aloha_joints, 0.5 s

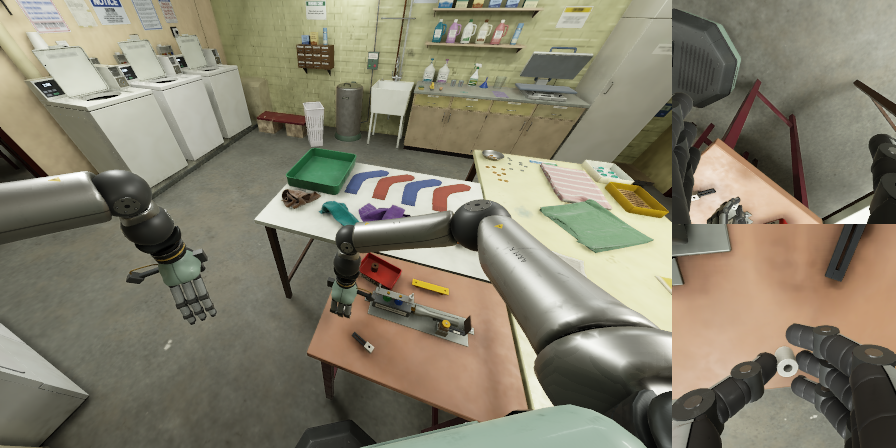R joints 78 21 -110 87 -64 -6 4, 492 -96 925, -6 3 -100, -87 48 6, 12, tips 0 -14 144, 23 11 145, 0 16 147, -23 12 146. L joints 112 50 -119 111 -74 8 -17, 497 285 1132, 1 -1 -100, 97 26 1, 126, tips 0 76 145, 23 -74 147, 0 -74 147, -23 -74 147. Torso joints 924. Base. Camera 139 -11 1656, 72 -12 -69, -16 -99 0
[1.954, 0.879, -2.077, 1.934, -1.284, 0.145, -0.295, 1.00, 0.000, 0.076, 0.145, 0.023, -0.074, 0.147, 0.000, -0.074, 0.147, -0.023, -0.074, 0.147, 1.365, 0.375, -1.928, 1.513, -1.121, -0.107, 0.066, 0.10, 0.000, -0.014, 0.144, 0.023, 0.011, 0.145, 0.000, 0.016, 0.147, -0.023, 0.012, 0.146, 0.924, 0.000, 0.000, 0.000]

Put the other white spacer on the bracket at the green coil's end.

[1.950, 0.878, -2.078, 1.933, -1.281, 0.143, -0.295, 1.00, 0.000, 0.076, 0.145, 0.023, -0.074, 0.147, 0.000, -0.074, 0.147, -0.023, -0.074, 0.147, 1.534, 0.590, -1.905, 1.651, -1.221, 0.004, -0.013, 0.00, 0.000, -0.010, 0.143, 0.023, 0.010, 0.145, 0.000, 0.011, 0.145, -0.023, 0.011, 0.145, 0.925, 0.000, 0.000, 0.000]
